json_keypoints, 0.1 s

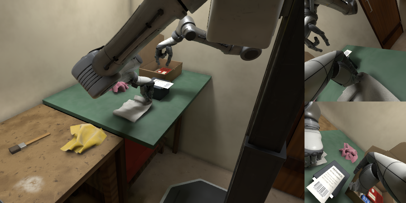R 435 -283 972, 0 0 -100, 99 16 0, 17, tips 15 28 134, 17 74 136, 7 47 80, -11 43 71. L 417 -101 841, -8 -19 -98, 37 91 -21, 0, tips 17 -41 135, 18 -55 136, 7 -49 68, -11 -46 60. Base. Camera -27 700 1350, 41 -77 -50, -88 -48 3
{"right": {"points": [434.9, -282.6, 1092.2, 416.7, -285.7, 972.2, 453.0, -279.7, 972.2], "thumb": [14.8, 27.6, 134.4], "index": [16.6, 73.8, 135.8], "middle": [7.2, 47.2, 79.5], "ring": [-10.9, 43.3, 71.5]}, "left": {"points": [426.6, -78.5, 958.2, 420.2, -92.0, 838.7, 412.9, -110.1, 842.8], "thumb": [16.9, -40.8, 134.8], "index": [17.9, -55.3, 135.6], "middle": [7.2, -48.6, 67.6], "ring": [-11.0, -46.2, 60.1]}, "base": [0.0, 0.0, 0.000]}

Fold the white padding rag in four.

{"right": {"points": [434.9, -282.5, 1092.3, 416.8, -285.6, 972.3, 452.9, -279.6, 972.3], "thumb": [15.1, 27.6, 134.4], "index": [16.5, 73.5, 135.8], "middle": [7.1, 47.3, 79.7], "ring": [-10.9, 43.0, 71.0]}, "left": {"thumb": [20.8, -71.5, 120.9], "index": [23.8, -26.2, 120.8], "middle": [7.2, -48.7, 67.5], "ring": [-11.0, -45.5, 60.8]}, "base": [-0.1, 0.0, 0.001]}
